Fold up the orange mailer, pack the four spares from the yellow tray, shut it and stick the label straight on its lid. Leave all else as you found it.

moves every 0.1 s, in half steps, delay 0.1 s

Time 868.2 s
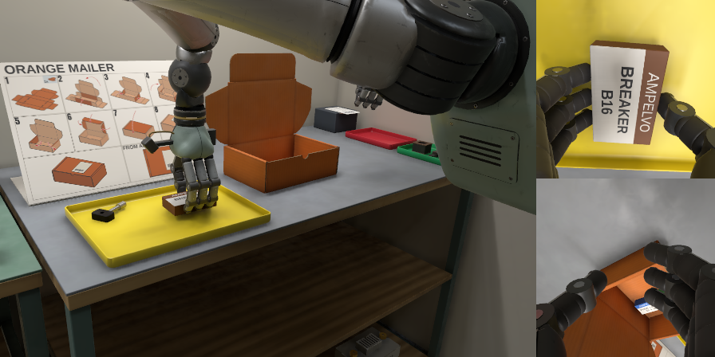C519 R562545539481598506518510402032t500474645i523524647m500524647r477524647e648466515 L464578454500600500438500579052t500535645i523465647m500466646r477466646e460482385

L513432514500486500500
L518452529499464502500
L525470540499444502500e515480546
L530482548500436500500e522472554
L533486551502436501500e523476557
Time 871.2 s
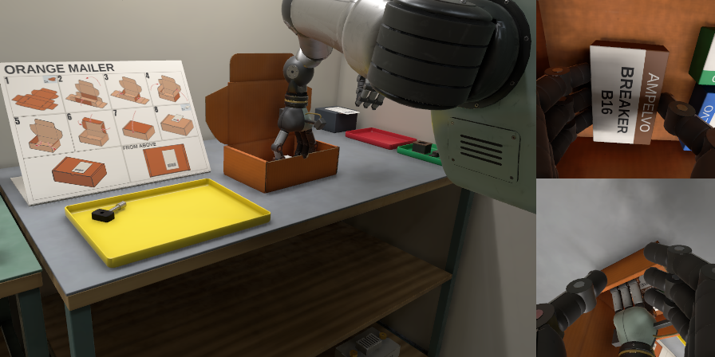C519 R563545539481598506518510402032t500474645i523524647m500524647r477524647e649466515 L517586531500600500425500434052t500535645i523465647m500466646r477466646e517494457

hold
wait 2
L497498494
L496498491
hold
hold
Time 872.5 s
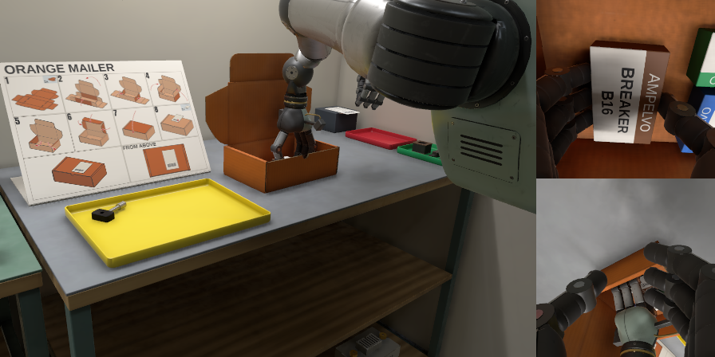C519 R563545539481598506518510402032t500474645i523524647m500524647r477524647e648466515 L517587530500600500425500434053t500536645i523465646m500466646r477466647e516494457

Li500498500m500498500r500499500
Lt500501500r500498500
Lt500503500i500496500m500497500r500496500
Lt500504500m500496500r500496500
Lm500497500
hold
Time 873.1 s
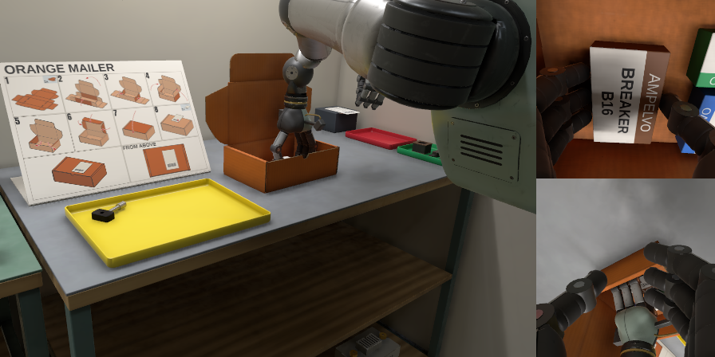C519 R563545539481598506518510402032t500474645i523524647m500524647r477524647e648466515 L517587530500600500425500434061t500540645i523461646m500461646r477461646e516494457

hold
Lt500501500
L499492497
L499454497
L499414495
L494400490
L488408481
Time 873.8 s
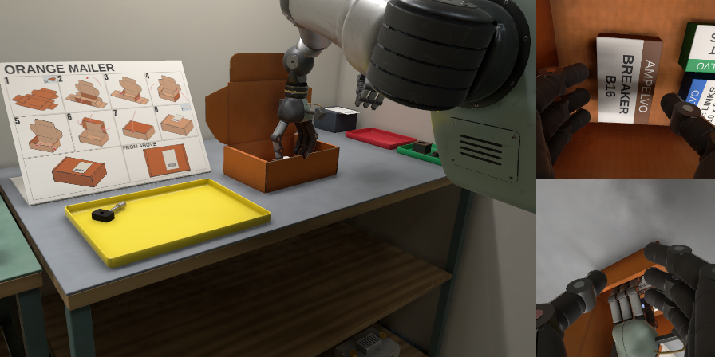C519 R563545539481598506518510402032t500474645i523524647m500524647r477524647e649466515 L517574530500600501425500434062t500541645i523461646m500461646r477461646e516485455

L466438462498506499500
L445470443497514501500
L430488429498518499500
L424494424500518500500
L423498421500516500500e422478439
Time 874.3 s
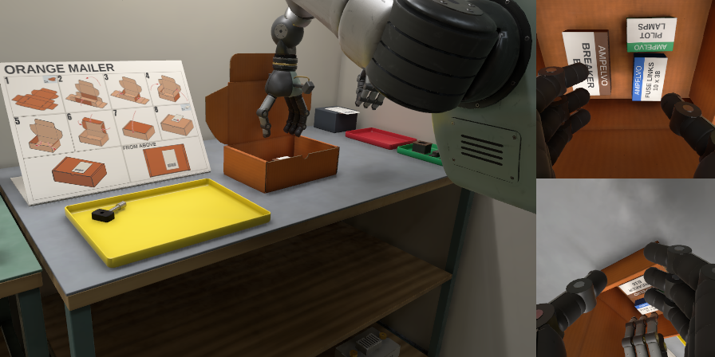C519 R563545539481598506518510402032t500474645i523524647m500524647r477524647e648466515 L504563518500600500418500442062t500541645i523461646m500461646r477461646e497475442

L426498420498516499500e434480439
L427498423498518499500
L426498425500518500500
L424500424500516500500
L424500424498518499500
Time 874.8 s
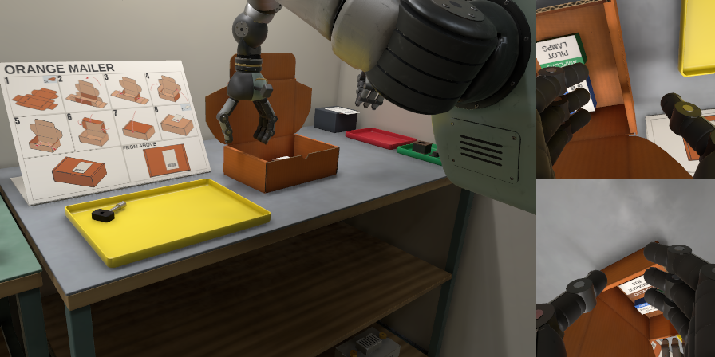C519 R563545539481598506518510402032t500474645i523524647m500524647r477524647e649466515 L484563497500600501410500457062t500541645i523461646m500461646r477461646e479471422

L423502425497524501500e463492440
L425504426497530501500e470492444
L425506426498532499500e471498442
L424508428500534500500e473502443
L423508430500534500500e471512446
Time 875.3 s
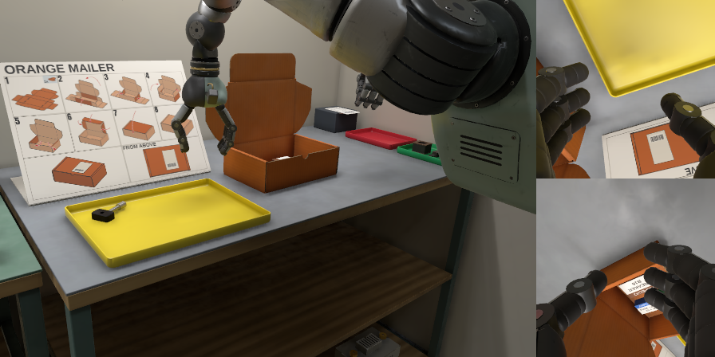C519 R563545539481598506518510402032t500474645i523524647m500524647r477524647e649466515 L461565474500600500401500485062t500541645i523461646m500461646r477461646e470469403

L423508430498534499500e471522446
L423508430498534499500
L424508428499536502500e480520451
L425506429499536502500e481520452
L424508428500534500500
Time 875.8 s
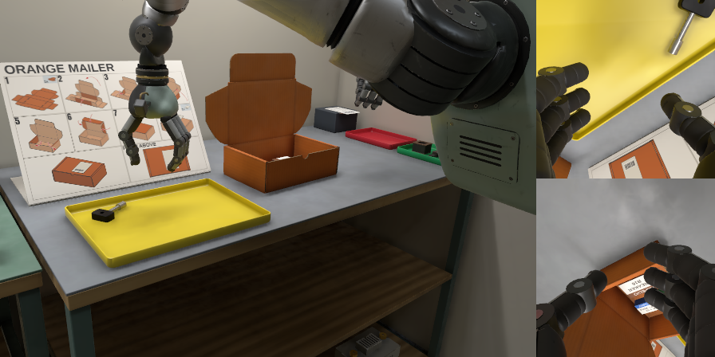C519 R563545539481598506518510402032t500474645i523524647m500524647r477524647e648466515 L439568454500600500402500518062t500541645i523461646m500461646r477461646e463475387

L424508431500534500500
L430508434500534500500e489520471
L457502459499522502500e492520486
hold
hold
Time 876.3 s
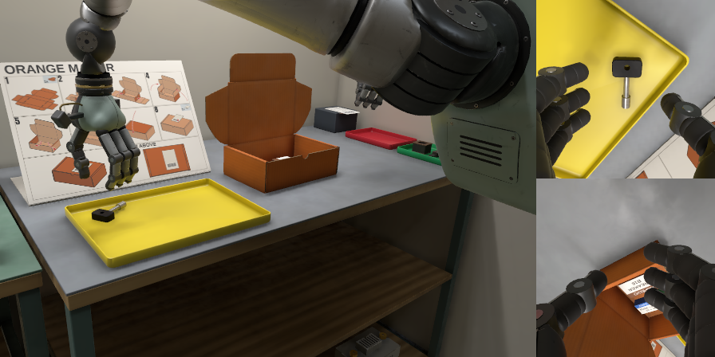C519 R562545539481598506518510402032t500474645i523524647m500524647r477524647e648466515 L425570441500600500408500539062t500541645i523461646m500461646r477461646e461479379

hold
hold
hold
L504498500
L505498503
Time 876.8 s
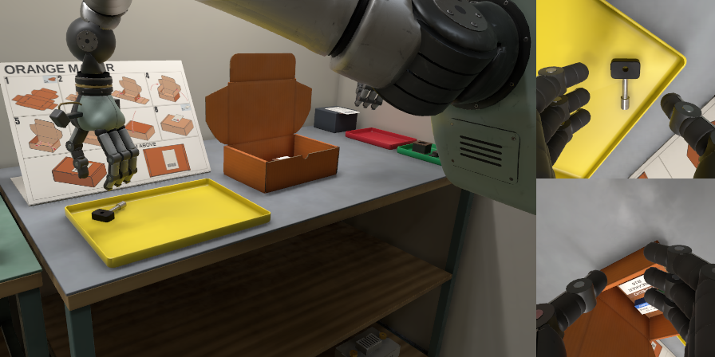C519 R563545539481598506518510402032t500474645i523524647m500524647r477524647e648466515 L425570442500600500408500539062t500541645i523461646m500461646r477461646e461478379

hold
hold
hold
L502522497500494500500t500498500i500502500m500502500r500502500
L502548497500488500500t500497500i500501500m500501500r500501500
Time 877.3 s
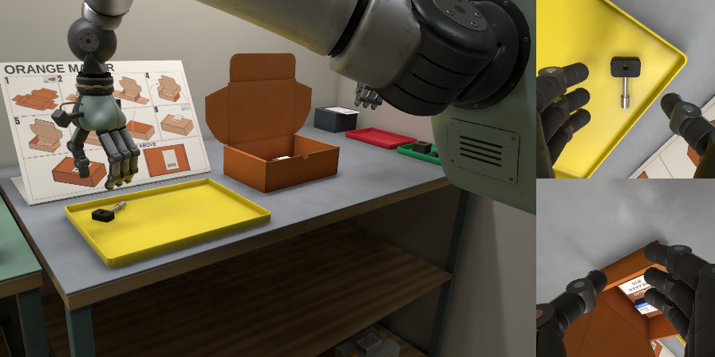C519 R563545539481598506518510402032t500474645i523524647m500524647r477524647e648466515 L426571442499600500407500538062t500541645i523461646m500461646r477461646e461479380

L503556495501488498500t500494499i500503500m500503500r500503500
L502550497501492498500t500498500e490538506
L502546497500496500500t500497500e492534507
L503538499t500501500e493530508
L503520499r500501500
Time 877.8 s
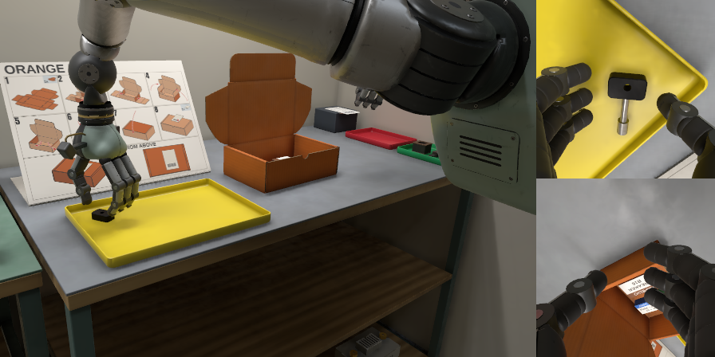C519 R562545539481598506518510402032t500474645i523524647m500524647r477524647e648466515 L425585441500600500405500531056t500537645i523463646m500464646r477463647e458488380

Lt500501500
hold
Lt500498500i500502500m500502500r500502500
Lt500495500i500505500m500505500r500505500
L503498499t500492500i500508500m500508500r500508500
Lt500489500i500511500m500511500r500511500
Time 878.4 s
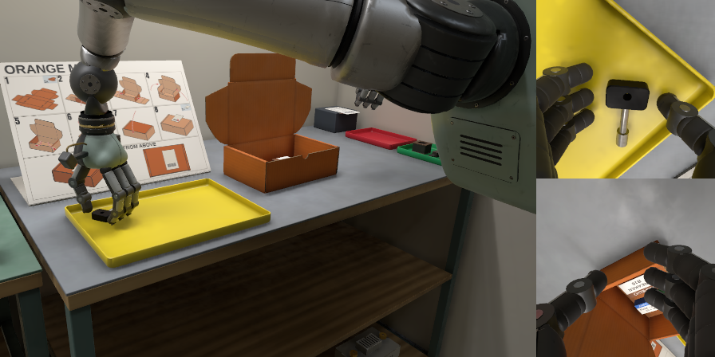C519 R563545539481598506518510402032t500474645i523524647m500524647r477524647e648466515 L425586441500600500405500531052t500535645i523466647m500466646r477466647e458489380

Lt500488500i500512500m500512500r500512500
Lt500497500i500501500m500501500r500501500
Li500501500m500499500r500501500
Li500502500m500499500r500502500
Lt500498500i500502500m500502500r500502500
Lt500494499i500503499m500503499r500503499
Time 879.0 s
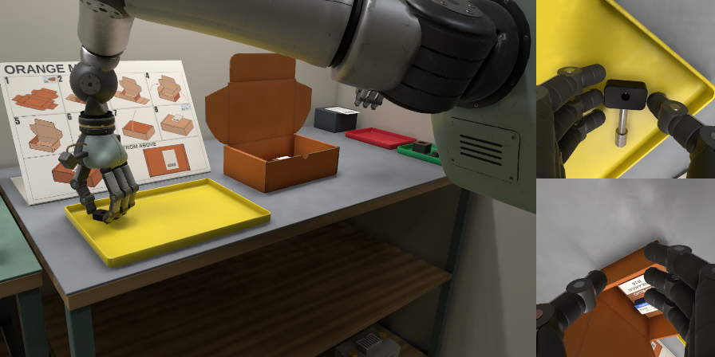C519 R563545539481598506518510402032t500474645i523524647m500524647r477524647e648466515 L425586441500600500405500531036t500527645i523476646m500473647r477477647e458489380

Lt500499500i500501500m500501500r500501500
Lm500501500
Lt500497499i500502500m500503499r500502500
Lt500493498i500503499m500505499r500504499
Lt500492498i500504499m500506499
Lt500492498m500506499r500503499
Li500503500m500507499r500502500
Lm500508499r500502500
Lm500509498
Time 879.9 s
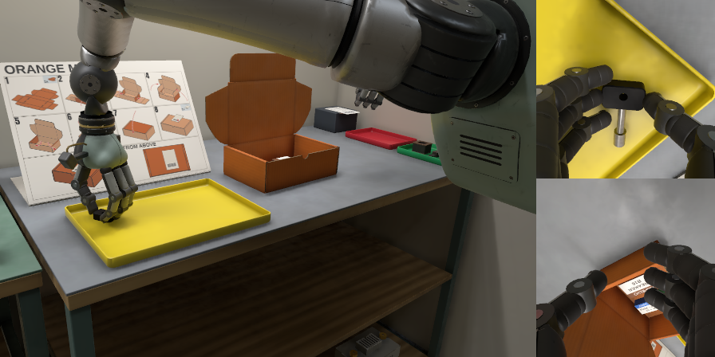C519 R563545539481598506518510402032t500474645i523524647m500524647r477524647e648466515 L425586441500600500405500531034t500524644i523482646m500473647r477482646e458489380

Li500501500r500502500
Li500501500
L503492499
L504462500
L510434506500498500500
L533436523500488500500
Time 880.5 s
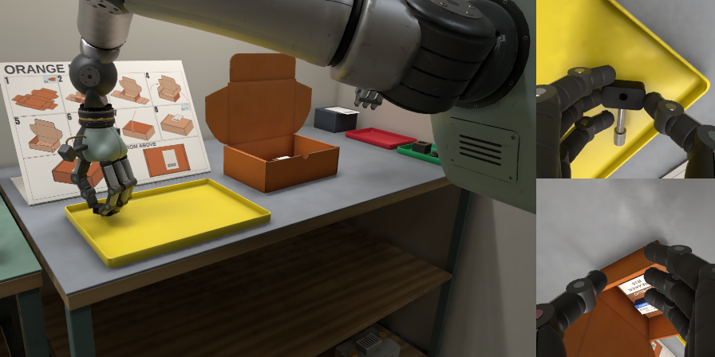C519 R562545539481598506518510402032t500474645i523524647m500524647r477524647e648466515 L426579442500600500405500531034t500524644i523483646m500473647r477483646e459486379

L554454543499478502500
L567470555499472502500
L577478563500468500500
L580482565500466500500e513486554
L580482565502466501500e519476559
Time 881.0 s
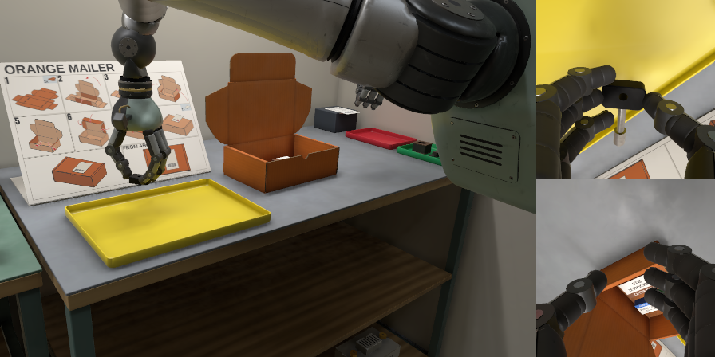C519 R563545539481598506518510402032t500474645i523524647m500524647r477524647e648466515 L443571457500600500400500505034t500524644i523483646m500473647r477483646e461482389

L580480565502466501500e524472562
L581480563500466500500e526476563
L580480565500466500500e532474569
L579482564500466500500e533480567
L579482564502466501500e535484567
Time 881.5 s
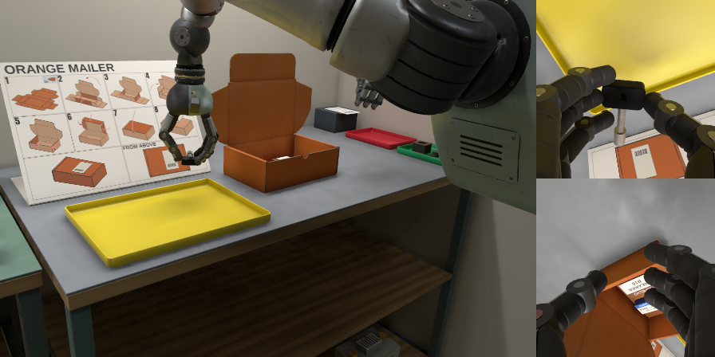C519 R563545539481598506518510402032t500474645i523524647m500524647r477524647e648466515 L465566476500600499404500473034t500524644i523483646m500473647r477483646e468475405

L580484565502468501500e543480569
L579486567502472501500e547486571
L579490564503478499500e545498570
L579494564501484498500
L579496564500486500500
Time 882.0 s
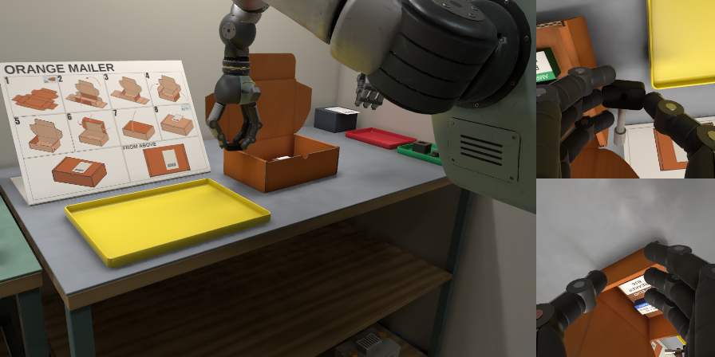C519 R563545539481598506518510402032t500474645i523524647m500524647r477524647e648466515 L486563495500600500413500451034t500524644i523483646m500473647r477483646e480472424

L580498565502486501500e566496570
L580498565502486501500e573494565
L579496564502488501500e573508565
L579498564503488499500e575520566
L577498563503486499500e579520559
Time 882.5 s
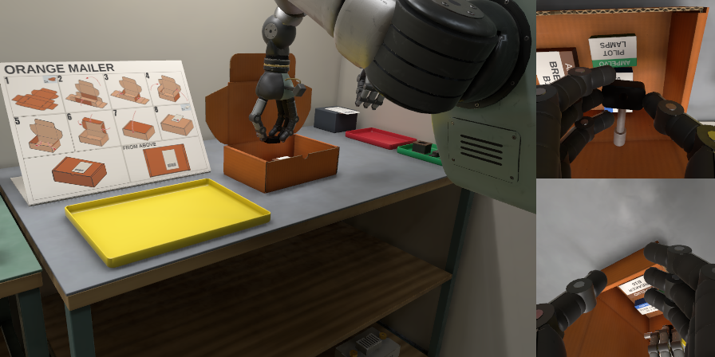C519 R563545539481598506518510402032t500474645i523524647m500524647r477524647e648466515 L508563514500600500420500440034t500524644i523483646m500473647r477483646e499473442

L573504558500488500500
L556522544500492500500
L537544528503494499500
L516560512m500510498
L503564499
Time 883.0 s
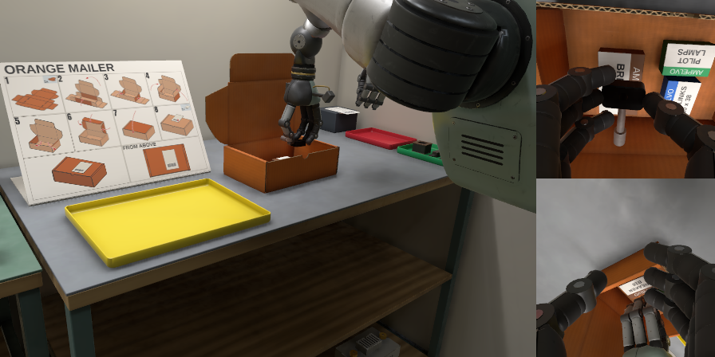C519 R563545539481598506518510402032t500474645i523524647m500524647r477524647e648466515 L521572526500600500425500434034t500524644i523483646m500473647r477483646e512482453

L499556497
L499540497
L502520497
L500504496
hold
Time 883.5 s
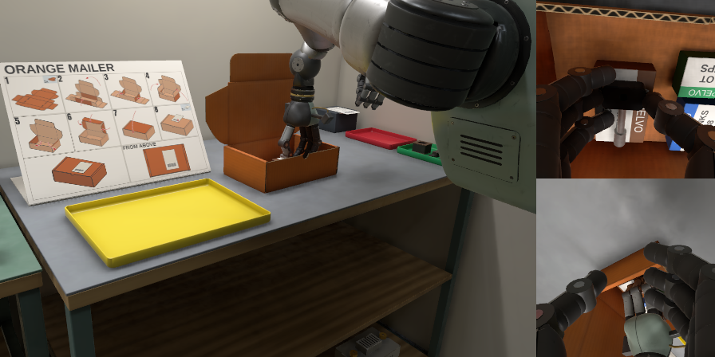C519 R563545539481598506518510402032t500474645i523524647m500524647r477524647e649466515 L521581526500600500425500434034t500524644i523483646m500473647r477483646e511488454

hold
Lt500495499m500507498
Lt500498500m500503500
Lt500501500m500499500
Li500499500r500499500
Lt500501500i500498500m500499500r500498500
Lt500501500m500499500
Lt500503500i500496500m500497500r500496500
Lt500508500i500491501m500494500r500491501
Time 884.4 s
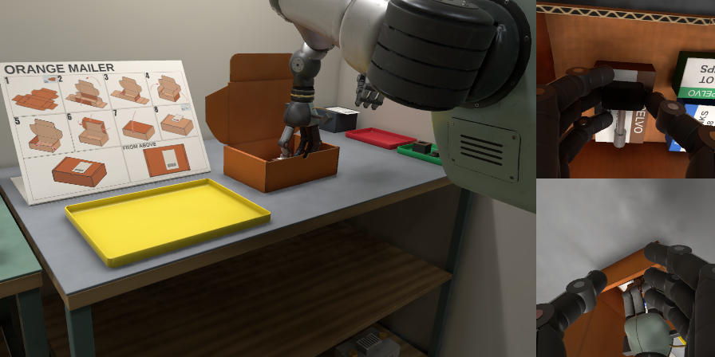C519 R563545539481598506518510402032t500474645i523524647m500524647r477524647e648466515 L521581526500600500425500434039t500527645i523480646m500470647r477481646e511488454

Li500489501r500489501
Lt500505501m500498500r500490501
Lt500502500
Li500497500m500502499
hold
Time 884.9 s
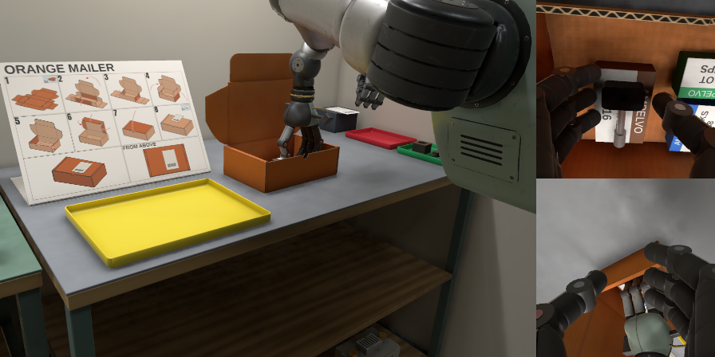C519 R563545539481598506518510402032t500474645i523524647m500524647r477524647e648466515 L521581526500600500425500434047t500533645i523469647m500468646r477470647e511488454

Lm500502500
L499492497m500501500
L499454497
R496494500502498501500 L497412494500502500500
R472472521505484503500 L483398486500512500500
R444450541509470505500 L467408474501524498500t500499500i500501500m500501500r500501500e481438468
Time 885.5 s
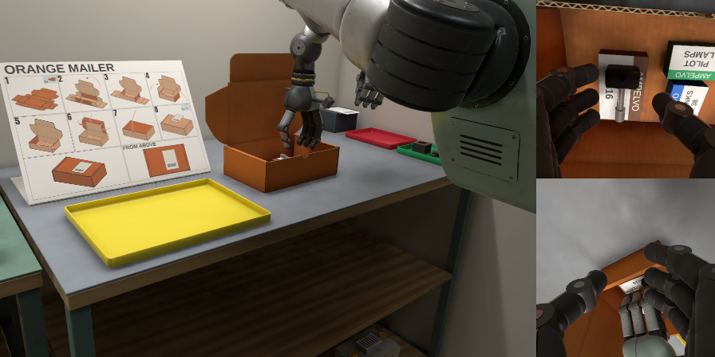C519 R561543541480598507523511403032t500474645i523524647m500524647r477524647e647465515 L520566525500600500422500437046t500533645i523469647m500469646r477470647e511479451

R429440551509464508500 L441420459504542498500t500497500i500502500r500502500e455434451
R427442550509464508500 L423432446505556496500t500499500i500501500r500501500e439440437
R425454547510466506500 L418432441506562494500t500498500i500501500m500501500r500501500
R419470544510470506500 L420432442505564496500t500495499i500503499m500503499r500503499
R415494539510472503500 L422438451505564496500t500500501i500501500m500500501r500501500
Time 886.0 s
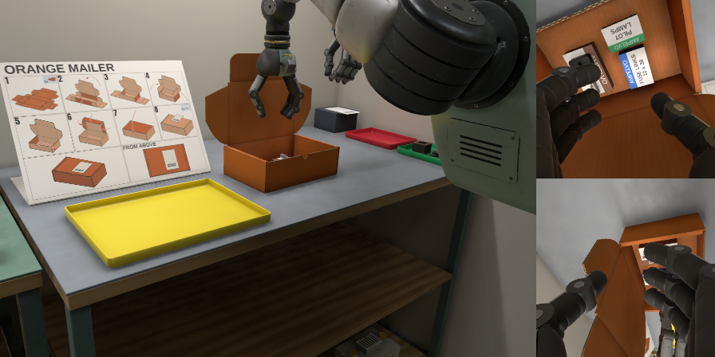C519 R539530555471596506551521417032t500474645i523524647m500524647r477524647e626462511 L501546512504600505402505483043t500531645i523471646m500470646r477471647e496462433

R416510534508476502500 L422442459505564499500t500497500i500502500m500502500r500502500
R443512518505486503500 L426452476510562506500t500500501m500500501
L432460491517560514500t500497500i500503500m500504500r500502500e479486465
L438466503521560519500t500497500i500501500m500502500e469504470
L444472514521560519500t500498500e465516477
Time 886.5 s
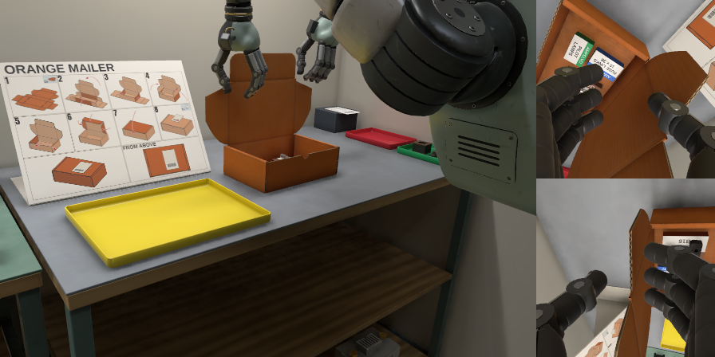C519 R527532559469595506561525424032t500474645i523524647m500524647r477524647e611465508 L479533507500598518412492546037t500528645i523473646m500473647r477474647e488455419

L440478521523560520500m500501500e464520479
L440482521521556519500t500496499i500502500m500503499r500502500e469520478
L462490510514536512500t500498500i500501500m500502500r500501500e482514487
L489494503m500501500
Lt500496499i500502500m500502500r500502500
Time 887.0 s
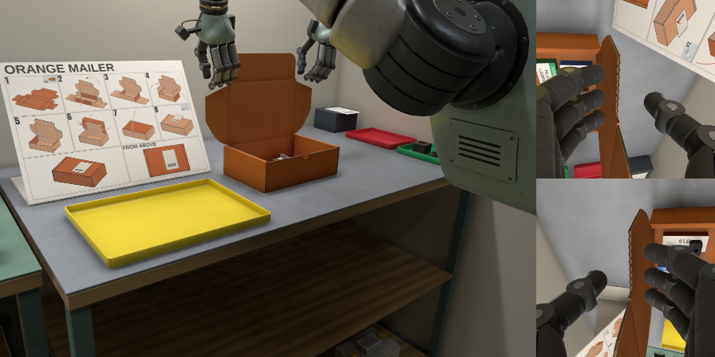C519 R527532559469595506560525424032t500474645i523524647m500524647r477524647e611465508 L468530511497595531433475570033t500525645i523474646m500475647r477475646e481458413

R505498499 Lt500499500i500500501m500501500r500500501
Lt500501500i500501500r500501500
Li500501500
L502500497
L502500497
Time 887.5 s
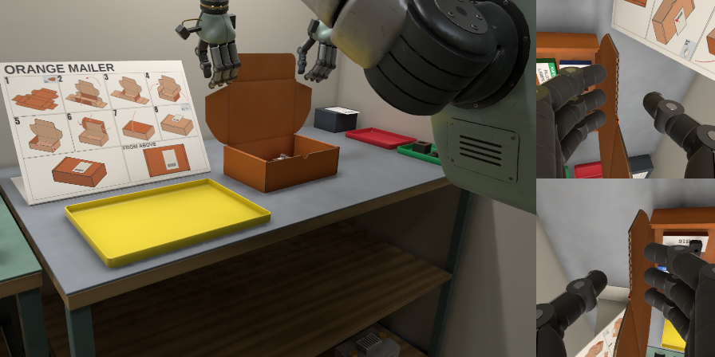C519 R527532560469595506560525424032t500474645i523524647m500524647r477524647e611465508 L468530511497595531433475570032t500525645i523476647m500476647r477476647e481458413

hold
hold
R501526498498500499500t500501500i500499500m500499500r500499500 L502526501500504500500t500498500i500503500m500503500r500503500
R500552500t500504499i500497499m500497499r500497499 L501554505497510501500t500497500i500502500m500502500r500502500
R499562502498502496500t500502500i500498500m500498500r500498500 L501562505497510501500t500499500i500501500m500501500r500501500
R499556502t500504500i500495500m500495500r500495500 L502556504t500497500i500503500m500503500r500503500
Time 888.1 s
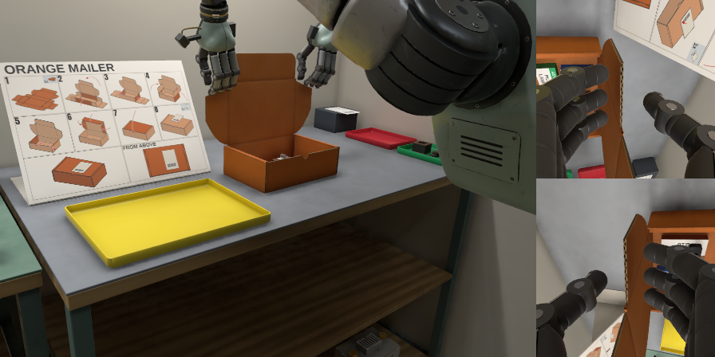C519 R527539560470595506560523424029t500476645i523523647m500522646r477522647e610469510 L468538512498595530436476573029t500524645i523478647m500477647r477478646e480463415

R502546497t500507500i500492500m500493500r500493500 L503546499500502500500t500494500i500507500m500507500r500507500
R505534496t500505500i500494500m500495500r500495500 L503532495500502500500t500490500i500510500m500510500r500510500
R505518496t500505500i500494500m500495500r500495500 L505518496t500496500i500505500m500505500r500505500
Rt500505500i500495500m500495500r500495500 Lt500495500i500505500m500505500r500505500
Lt500498500i500501500m500501500r500501500
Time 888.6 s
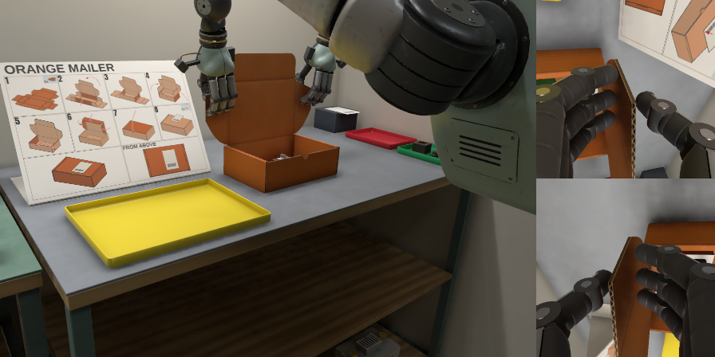C519 R527549560471596505560522423015t500482645i523515647m500515647r477515647e611473512 L469548512499595530437476574014t500517645i523485647m500485647r477486647e478467416

Rt500503499i500498499m500498499r500498499 Lt500495498i500503499m500503499r500503499
Rt500507498i500496499m500496499r500496499 L501498498t500492497i500505498m500504498r500504498
Rt500502500i500497500m500497500r500497500 Lt500490496i500506498m500506498r500505498
Rt500503501i500496501m500496501r500496501 Lt500492496i500505498
Rt500502501i500496500m500496500r500496500 Lt500493497i500505498m500504499r500504499
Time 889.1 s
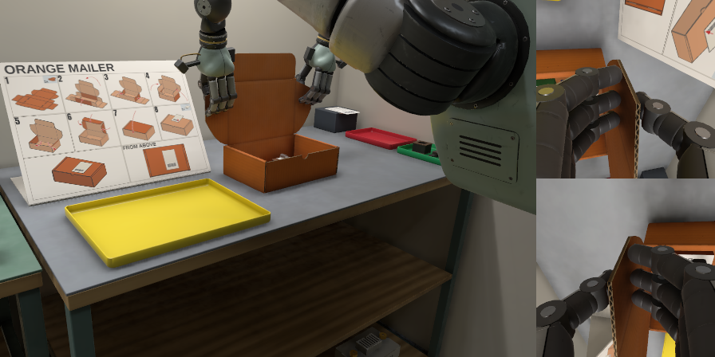C519 R527549560471596505560522423006t500488644i523510646m500511646r477511646e611473512 L468548512499595530437476574002t500509642i523489646m500490645r477490645e478467416

Rt500503501i500495500m500495500r500495500 Lm500504499r500504499
Rt500505500i500495500m500495500r500495500 Li500505499
Rt500503498i500498499m500499499r500499499
Rt500507496i500497498m500497498r500497498
Rt500512494i500495497m500495497r500494497 Lt500494498
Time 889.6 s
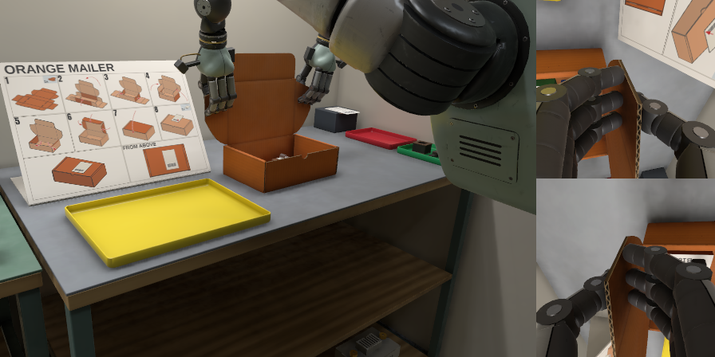C519 R527549560471596505560522423001t500489645i523507647m500508647r477508647e611473512 L468548512499596530437476574001t500509642i523490646m500491645r477491645e478467416

Rt500512494i500494497
Rm500494497r500493497
Lt500493497i500505498m500504499r500504499
Ri500494497m500494498
hold
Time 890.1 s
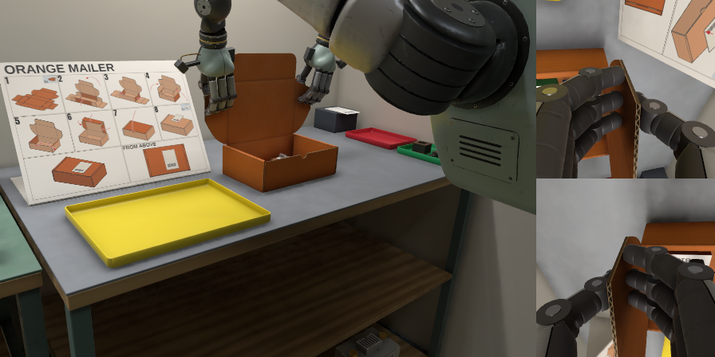C519 R527549560471596505560522423000t500490644i523507646m500507646r477507646e611473512 L468548512499596530437476574000t500509642i523490646m500491646r477491645e478467416

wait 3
R504496498
hold
R504496498
hold
hold
R509496489493530500500 L510498490500468493500
R515496478486560501500 L519496483499436486500
R516498472485570503500 L525498480500426484500
R512498472486572504500e516506509 L528498484501424487500e500506504
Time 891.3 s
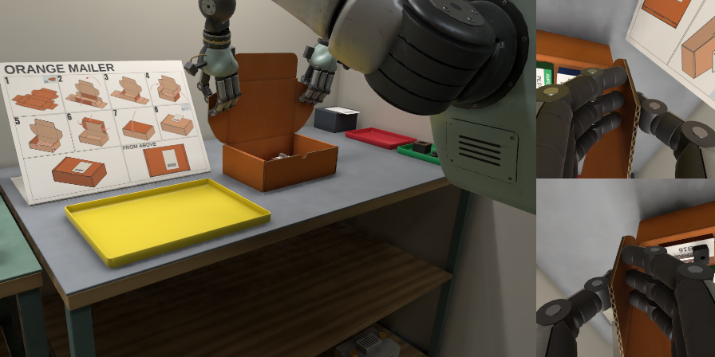C519 R529549556473596508523515404000t500490644i523505645m500507646r477509647e615474514 L472548509496596528409485539000t500509642i523493645m500491645r477490646e476468415

R508498470485574505500i500497499r500491496e512506507 L530498487503422488500i500501500m500504498r500507497e502504508
R505498468487574506500 L533498491505424487500e503506511
R500500468488572509500 L534500494506426485500
R496500467488572509500 L534500497508424486500
R493500468489574512500e497500498 L534502501510424487500e510506519
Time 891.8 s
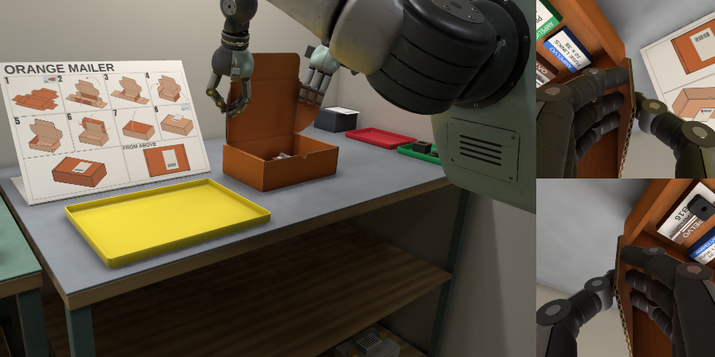C519 R530549549475596514461504408000t500490644i523505645m500507646r477509647e619476516 L479548507489596527403496475000t500509642i523493645m500492645r477490646e476470416

R492502470490572513500e498492496 L532502505513426489500r500507497e518492522
R490500469491572516500e496492495 L532502505515424490500m500503499e518496522
R491502472492566518500e498500499 L530502504517430491500e519490520
R502510476503542518500 L525510493519456499500e510488503
R514514476516516521500 L522514482521484512500t500493498e493498489
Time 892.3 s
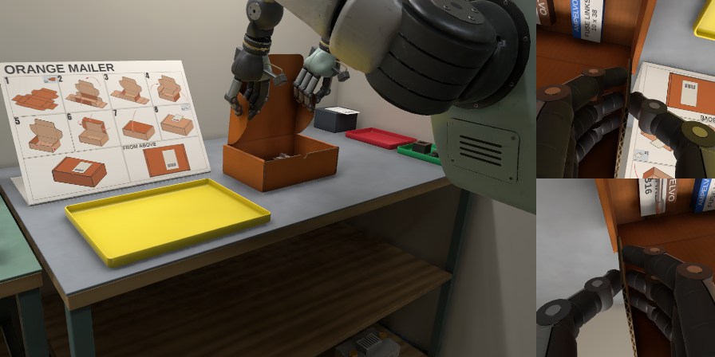C519 R528552542471592527417490445000t500491644i523505646m500507646r477508646e621475516 L487550508477592532436511424000t500508642i523493645m500492645r477491646e479467419

R522520474523504520500e558530524 L522520474524496518500m500504499e487506486
R522522474525502521500 L522524474525498521500
R520524477523502520500 L520526477525500521500r500508497
R518526480521502519500 L517526478524500518500m500505498
R517526482521502519500 L515528481522498517500
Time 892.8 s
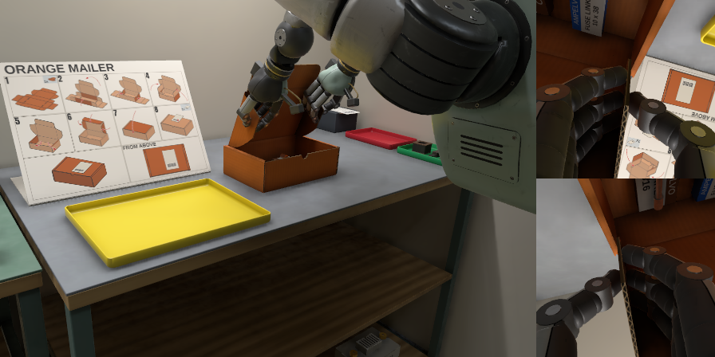C519 R533557536455577546418485444000t500491644i523505646m500507646r477508646e634482521 L492556502460577551434515426000t500508643i523492645m500492646r477491646e477468417

R513526485521500516500 L514528483518498517500
R511524488515500513500t500510496i500497500m500494497 L510524487515500513500
R509518492510502510500 L508518491513500510500
R505510496 L503510495506500506500
R503504499502500501500
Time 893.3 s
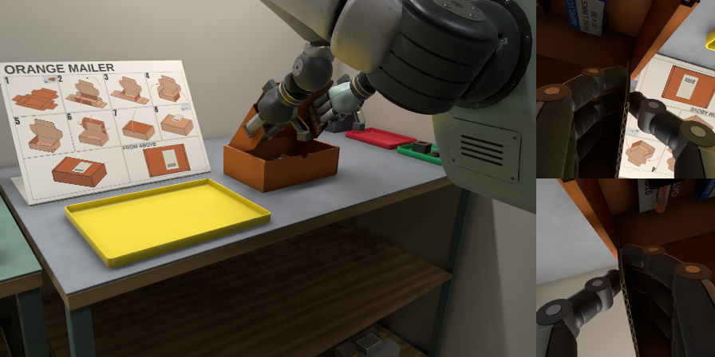C519 R535562534448566554420483443000t500491644i523505647m500507646r477508646e638487523 L494560500453566559433517428000t500508643i523492645m500492646r477491645e480471423

hold
hold
Rt500513494i500496497m500492496r500489496 L499500497496502502500t500494498i500502500m500504499r500505498
Rt500520489i500491495m500487494r500485494 L498500496494506506500t500498499i500501500m500501499r500502499
Rt500523487i500490495m500486493r500484493 L496500495493508508500t500501500i500499500m500499500r500499500
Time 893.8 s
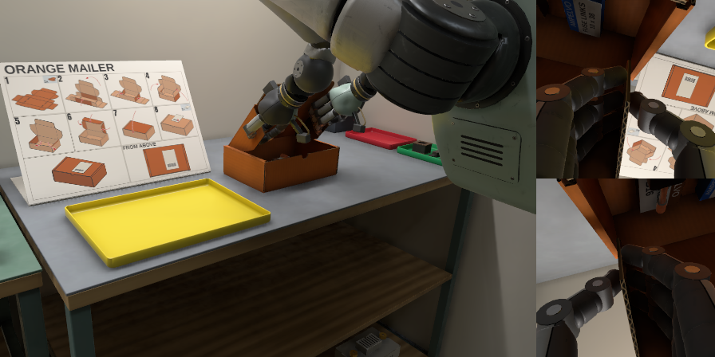C519 R535562534448566554420483442000t500491644i523505646m500507646r477508646e638487523 L493561500453566558430513429000t500509643i523492646m500491646r477491646e480470422

Rr500483492 L496500495494508506500
L498500496498506503500t500501500i500498500m500499500r500499500
Rm500486493 L502496497499502502500t500499500i500499500m500500499r500501500
Ri500490495 L516476479496502500500t500501500i500498500m500498500r500499500e510476494
L531452462495504501500t500505500i500494500m500494500r500495500e517452482
